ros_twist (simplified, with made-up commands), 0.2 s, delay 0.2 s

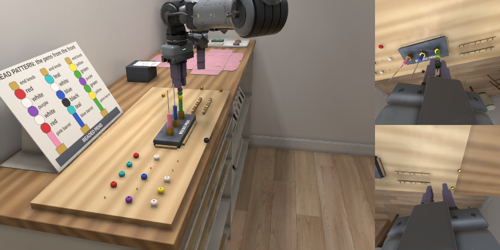R 300 -333 149, 0 0 -100, 22 -98 0, 26. L 323 -75 163, 0 0 -100, -46 -89 0, 15. Base. Camera 65 935 502, 21 -88 -42, -98 -21 -4

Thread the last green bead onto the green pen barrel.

right_twist: {linear: {x: 0.000, y: 0.000, z: 0.000}, angular: {x: 0.00, y: 0.00, z: 0.00}}
right_gripper: {position: 0.026}
left_twist: {linear: {x: 0.000, y: 0.000, z: 0.000}, angular: {x: 0.00, y: 0.00, z: 0.00}}
left_gripper: {position: 0.027}
cmd_vel: {linear: {x: 0.000, y: 0.000}, angular: {z: 0.00}}
